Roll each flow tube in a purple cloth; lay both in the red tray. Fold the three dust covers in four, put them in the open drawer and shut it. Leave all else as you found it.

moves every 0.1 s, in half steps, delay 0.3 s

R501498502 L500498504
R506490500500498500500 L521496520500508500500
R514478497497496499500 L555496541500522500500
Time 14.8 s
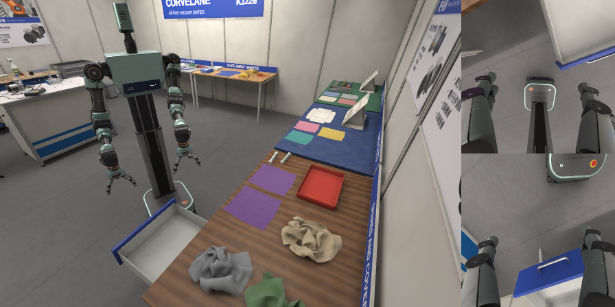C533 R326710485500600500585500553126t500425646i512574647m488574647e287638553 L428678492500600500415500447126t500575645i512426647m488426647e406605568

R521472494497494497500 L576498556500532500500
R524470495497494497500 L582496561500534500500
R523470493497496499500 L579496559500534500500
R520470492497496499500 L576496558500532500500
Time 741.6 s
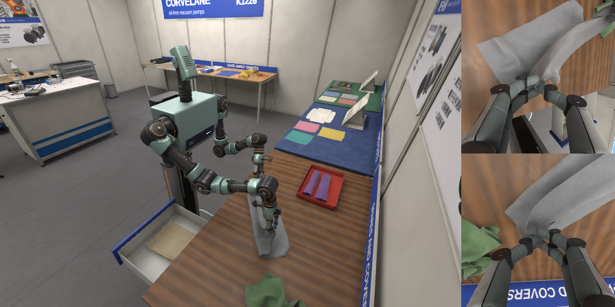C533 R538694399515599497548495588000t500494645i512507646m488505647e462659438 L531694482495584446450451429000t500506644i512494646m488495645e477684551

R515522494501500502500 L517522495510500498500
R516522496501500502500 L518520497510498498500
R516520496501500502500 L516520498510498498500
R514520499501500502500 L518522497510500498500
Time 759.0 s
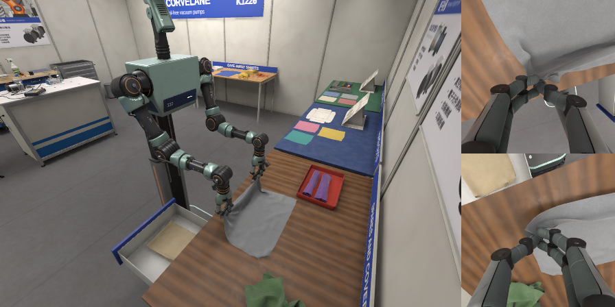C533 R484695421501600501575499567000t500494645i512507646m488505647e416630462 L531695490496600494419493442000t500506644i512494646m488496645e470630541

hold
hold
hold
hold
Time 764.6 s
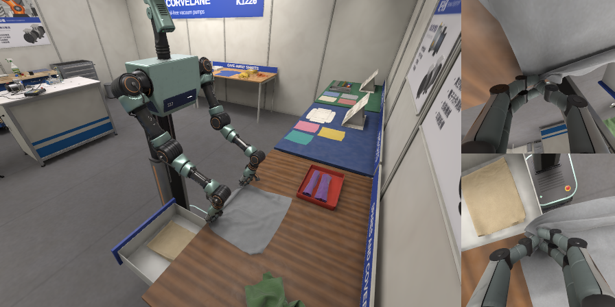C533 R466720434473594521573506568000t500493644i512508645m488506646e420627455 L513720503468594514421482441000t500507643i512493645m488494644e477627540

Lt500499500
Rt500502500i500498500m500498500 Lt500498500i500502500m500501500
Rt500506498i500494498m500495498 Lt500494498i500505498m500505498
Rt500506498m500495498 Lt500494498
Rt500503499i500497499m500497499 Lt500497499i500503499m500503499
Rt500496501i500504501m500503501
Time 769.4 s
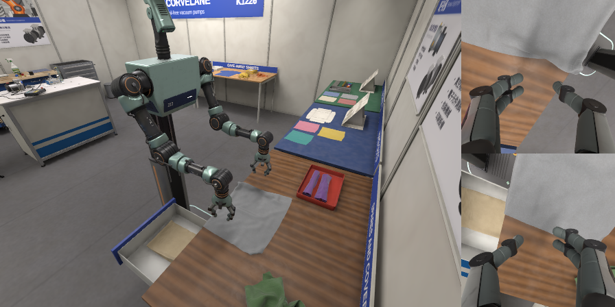C533 R482692414497600505598504482047t500468645i512531646m488532646e417629454 L537692497496600505402495521047t500533646i512468647m488469647e476628542

R518482486497534499500 L520484490497532497500
R518482485497532499500 L520482490495530498500
R509490490497518499500 L510488494497518499500
R502494499497506499500
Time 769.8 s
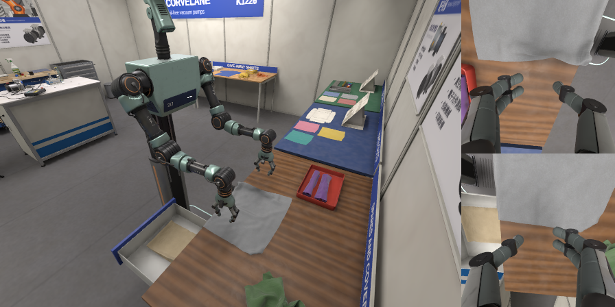C533 R486689411499600502590502457047t500468645i512531646m488532646e419627453 L543689494499600502410498544047t500533646i512468647m488469647e479627540

hold
R497498503
R498500501
R498508501e503506497 L498508501e504506499
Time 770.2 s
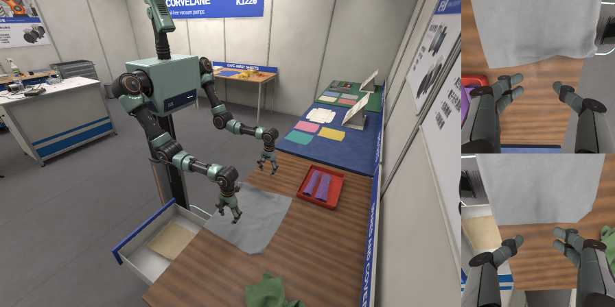C533 R489687409500600500583500444047t500468645i512531646m488532646e421626452 L546687493500600500417500556047t500533646i512468647m488469647e481626540

R498522501e503522497 L498524501e504522499
R498538501e503534497 L498538501e504534499
R498548501e503538497 L499546503e504538500
R498544501e503538497 L499544503e504538500
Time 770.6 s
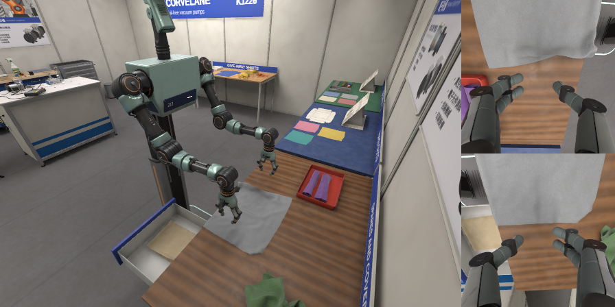C533 R489688409500600500583500444047t500468645i512531646m488532646e421626452 L545688493500600500417500556047t500533646i512468647m488469647e481626540

R498538501e503538497 L499540503e504538499
R498536501e503538497 L498538501e504538499
R499538503e503538497 L498538501e504538499
R499534503e504540499 L498532501e504538499
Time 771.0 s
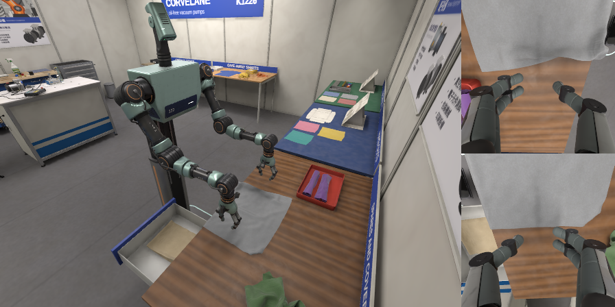C533 R489698409500600500583500444047t500468645i512531646m488532646e421635451 L546697493500600500417500556047t500533646i512468647m488469647e481634540

R498518501e502532499 L498518501e504532499
hold
hold
hold
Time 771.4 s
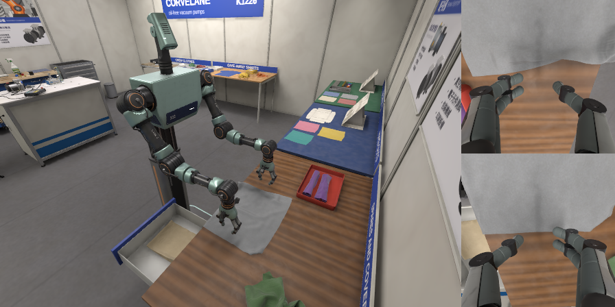C533 R489706409500600500583500444047t500468645i512531646m488532646e422644451 L546706493500600500417500556047t500533646i512468647m488469647e481644540

hold
R499500503
R499506503 L500504496496500495500
R495518504 L502514489490500487500
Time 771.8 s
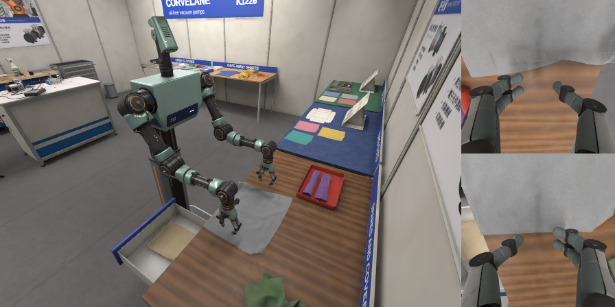C533 R489707409500600500583500444047t500468645i512531646m488532646e421646452 L545707493500600500417500556047t500533646i512468647m488469647e481645540

R491526505 L502520484486500482500
R489528504 L503522480486500480500
R491526504 L503520480486500480500
R491528505 L504522481486500480500
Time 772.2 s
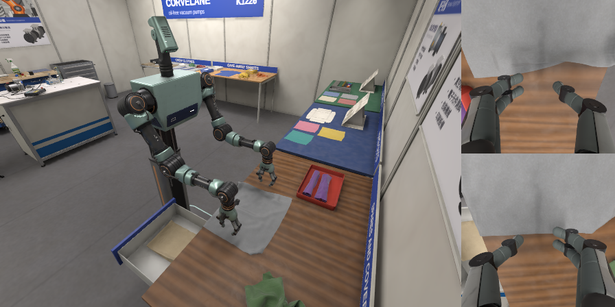C533 R489709409500600500583500444047t500468645i512531646m488532646e421646452 L546708491505600497417505556047t500533646i512468647m488469647e479647540

R493528505 L503524486489500483500
R497522503 L502520493
R498518501 L499520498
R498520501 L500518500
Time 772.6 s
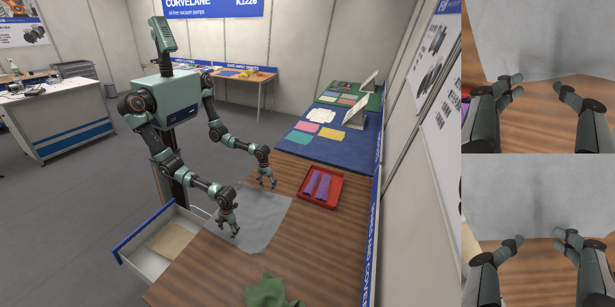C533 R487715410500600500583500444047t500468645i512531646m488532646e420646452 L548714486519597487419524554047t500533646i512468647m488469647e473649542

R498516501 L499516503
R498508501 L499510503
R499504503 L496506501
R499504503 L498504501
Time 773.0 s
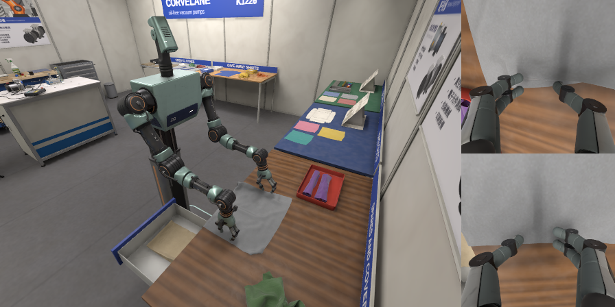C533 R487721410500600500583500444047t500468645i512531646m488532646e420646452 L548719485523596485420528554047t500533646i512468647m488469647e472650542

R498504501 L498502501
hold
R498500501 L498500501
Rt500500501
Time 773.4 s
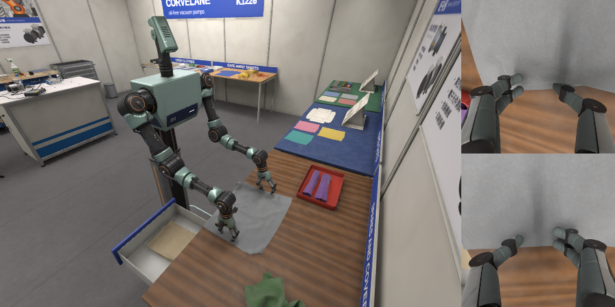C533 R487723410500600500583500444047t500468645i512531646m488532646e421646451 L548721485523596484420528554047t500533646i512468647m488469647e472649542

Rm500500501
Ri500501501 L499500503
R498502501m500501501
L503502507
Ri500501500 L502502512
L504500516
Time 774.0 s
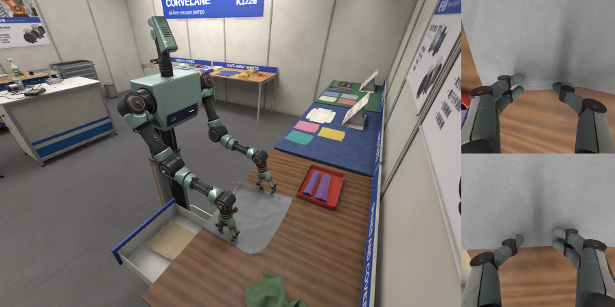C533 R487723410500600500583500444047t500467646i512531647m488531647e421646451 L548721485523596484420528554047t500532646i512468647m488469647e472649542

L505500517
Rt500500499 L505500517
R496504501m500502500 L504500516t500502500
L504500516
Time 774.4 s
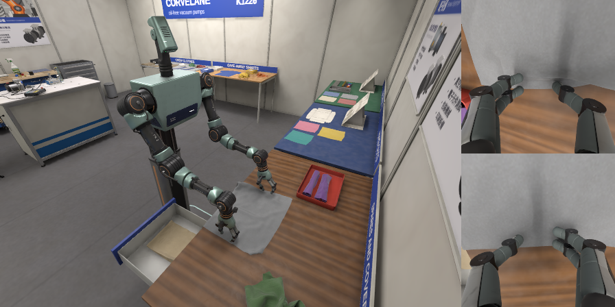C533 R487723410500600500583500444047t500467646i512531647m488531647e421646451 L549721488523596484420528554046t500531645i512468647m488469647e473650543

Ri500501500 L503500518
Rm500503501 L503500518t500502500
L504500516
L503500514t500503501
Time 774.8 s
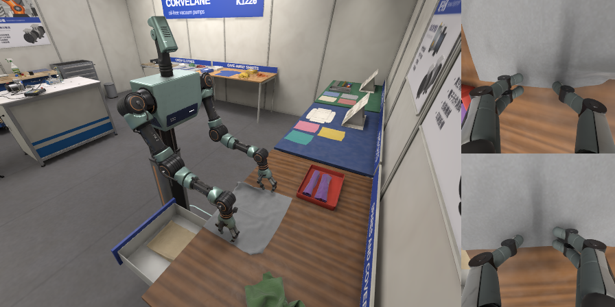C533 R487723410500600500583500444047t500467645i512531647m488531646e421646451 L550721491523596484420528554046t500532645i512468647m488469647e473650546

Rt500500501 L504500516
L502500512
hold
hold
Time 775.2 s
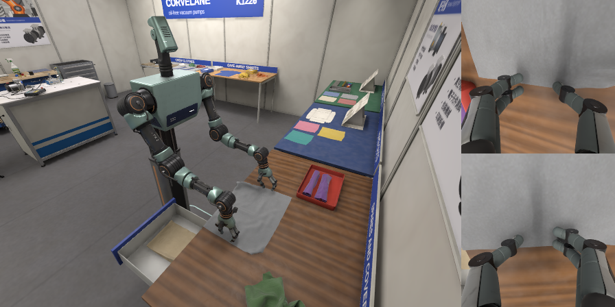C533 R487723410500600500583500444047t500467645i512531646m488531646e421646451 L551721494523596484420528554047t500532645i512468647m488469647e473651548

L501500502
hold
hold
Rm500503501 L500496500
